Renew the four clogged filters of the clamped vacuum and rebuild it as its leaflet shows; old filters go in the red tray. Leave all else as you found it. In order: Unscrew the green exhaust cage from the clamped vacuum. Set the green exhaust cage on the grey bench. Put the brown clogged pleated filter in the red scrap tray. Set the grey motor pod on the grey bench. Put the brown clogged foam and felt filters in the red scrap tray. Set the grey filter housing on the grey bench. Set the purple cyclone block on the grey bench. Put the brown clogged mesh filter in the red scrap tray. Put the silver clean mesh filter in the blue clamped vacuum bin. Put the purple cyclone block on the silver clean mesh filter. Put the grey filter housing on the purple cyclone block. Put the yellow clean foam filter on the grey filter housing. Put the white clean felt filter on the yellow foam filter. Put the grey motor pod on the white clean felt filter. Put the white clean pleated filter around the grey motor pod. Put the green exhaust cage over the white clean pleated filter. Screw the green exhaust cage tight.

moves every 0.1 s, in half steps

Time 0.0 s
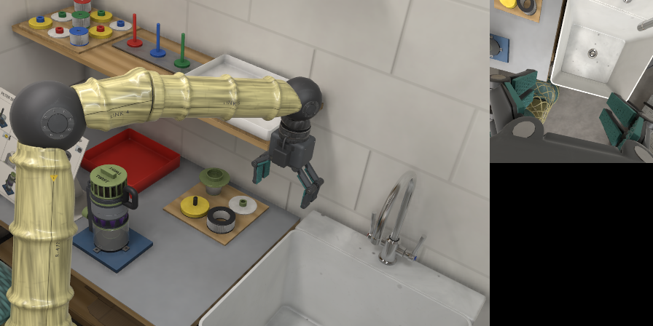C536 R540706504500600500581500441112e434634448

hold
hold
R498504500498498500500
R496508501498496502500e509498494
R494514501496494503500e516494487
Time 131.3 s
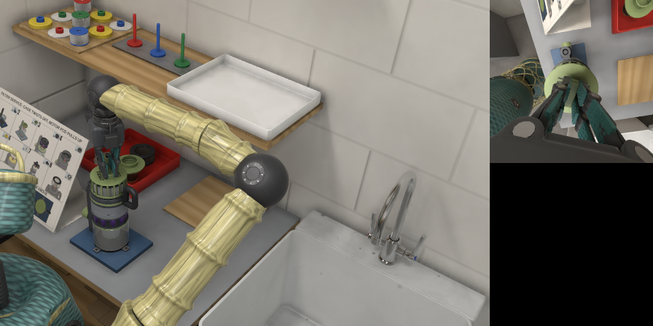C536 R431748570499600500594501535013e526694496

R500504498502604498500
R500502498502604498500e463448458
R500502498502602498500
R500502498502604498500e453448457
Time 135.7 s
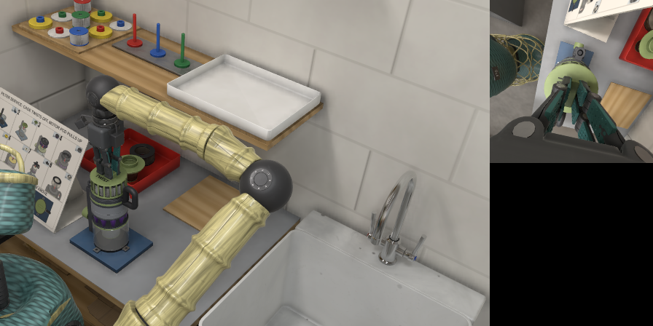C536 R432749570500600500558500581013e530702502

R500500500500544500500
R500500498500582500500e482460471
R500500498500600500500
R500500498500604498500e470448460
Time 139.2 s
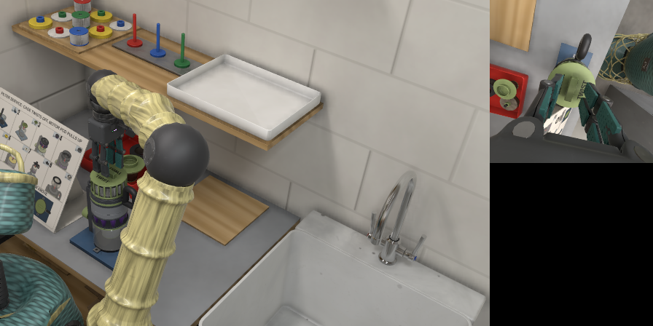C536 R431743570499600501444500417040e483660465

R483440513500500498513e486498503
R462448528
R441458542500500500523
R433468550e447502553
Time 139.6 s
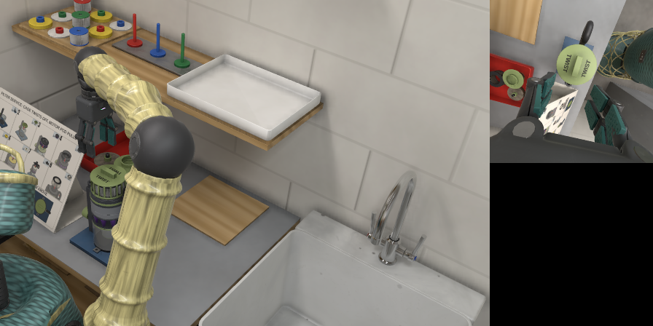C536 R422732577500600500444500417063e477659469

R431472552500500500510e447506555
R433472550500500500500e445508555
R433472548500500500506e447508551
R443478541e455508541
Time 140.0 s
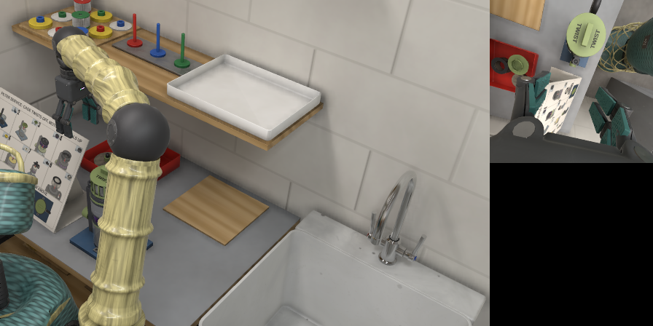C536 R409726586500600500444500417080e465661480

R460484530
R479492515
R494498504
hold
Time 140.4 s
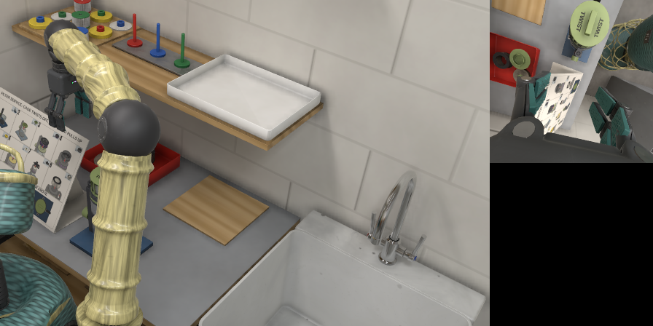C536 R403724590500600500444500417080e460662485

hold
hold
hold
hold
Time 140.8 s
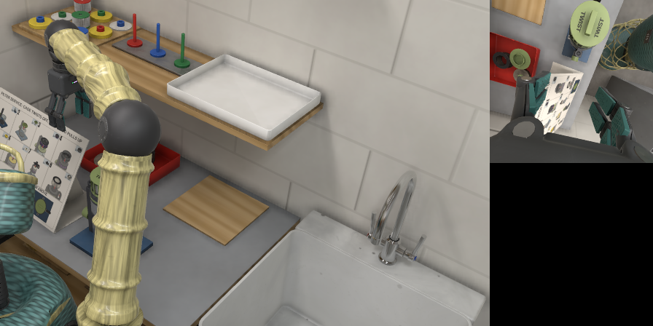C536 R403724590500600500444500417080e460662485

hold
hold
hold
hold
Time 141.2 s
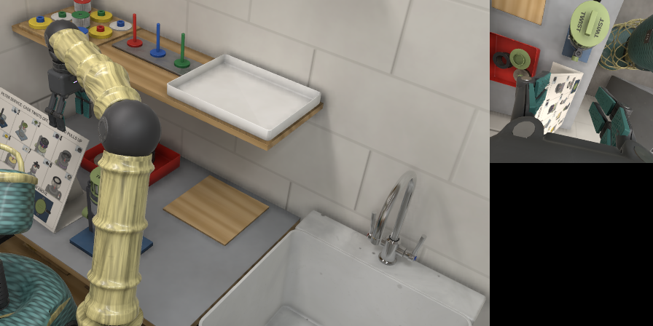C536 R403724590500600500444500417080e460662484

done
